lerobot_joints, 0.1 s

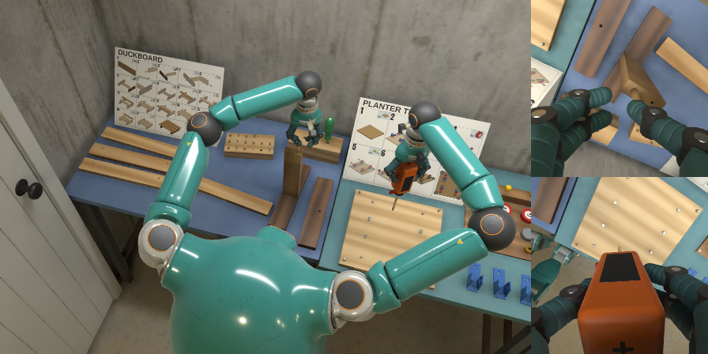R joints 119 81 -91 99 117 -98 99, 418 -299 364, -2 -1 -100, 54 -84 -1, 35, tips 0 -25 144, 12 27 146, -12 27 146. L joints 105 28 -65 65 96 -103 -4, 509 -2 308, 1 0 -100, -43 90 -1, 13, tips 0 15 145, 12 -15 147, -12 -14 147. Torso joints 488. Base. Camera -464 -181 1483, 56 17 -81, 29 -96 -1
{"right_j1.pos": 118.8, "right_j2.pos": 80.8, "right_j3.pos": -90.6, "right_j4.pos": 98.7, "right_j5.pos": 117.2, "right_j6.pos": -97.8, "right_j7.pos": 99.2, "right_grip.pos": 28, "right_thumb_x.pos": 0.0, "right_thumb_y.pos": -25.1, "right_thumb_z.pos": 144.2, "right_index_x.pos": 11.5, "right_index_y.pos": 26.9, "right_index_z.pos": 146.3, "right_middle_x.pos": -11.5, "right_middle_y.pos": 27.3, "right_middle_z.pos": 146.2, "left_j1.pos": 104.9, "left_j2.pos": 27.6, "left_j3.pos": -64.6, "left_j4.pos": 64.6, "left_j5.pos": 95.6, "left_j6.pos": -102.9, "left_j7.pos": -3.9, "left_grip.pos": 10, "left_thumb_x.pos": 0.0, "left_thumb_y.pos": 15.4, "left_thumb_z.pos": 145.3, "left_index_x.pos": 11.5, "left_index_y.pos": -14.6, "left_index_z.pos": 146.8, "left_middle_x.pos": -11.5, "left_middle_y.pos": -13.9, "left_middle_z.pos": 146.7, "t1.pos": 488.4, "forward.pos": 0.0, "left.pos": 0.0, "turn_left.pos": 0.0}

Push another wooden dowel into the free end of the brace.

{"right_j1.pos": 118.8, "right_j2.pos": 80.8, "right_j3.pos": -90.6, "right_j4.pos": 98.6, "right_j5.pos": 117.2, "right_j6.pos": -97.9, "right_j7.pos": 99.1, "right_grip.pos": 16, "right_thumb_x.pos": 0.0, "right_thumb_y.pos": 10.1, "right_thumb_z.pos": 127.4, "right_index_x.pos": 11.5, "right_index_y.pos": -4.9, "right_index_z.pos": 132.5, "right_middle_x.pos": -11.5, "right_middle_y.pos": -4.0, "right_middle_z.pos": 134.3, "left_j1.pos": 104.0, "left_j2.pos": 27.7, "left_j3.pos": -64.7, "left_j4.pos": 65.3, "left_j5.pos": 95.1, "left_j6.pos": -102.2, "left_j7.pos": -3.7, "left_grip.pos": 10, "left_thumb_x.pos": 0.0, "left_thumb_y.pos": 15.5, "left_thumb_z.pos": 145.3, "left_index_x.pos": 11.5, "left_index_y.pos": -14.4, "left_index_z.pos": 146.5, "left_middle_x.pos": -11.5, "left_middle_y.pos": -14.3, "left_middle_z.pos": 146.8, "t1.pos": 488.6, "forward.pos": -0.2, "left.pos": 0.1, "turn_left.pos": 0.0}
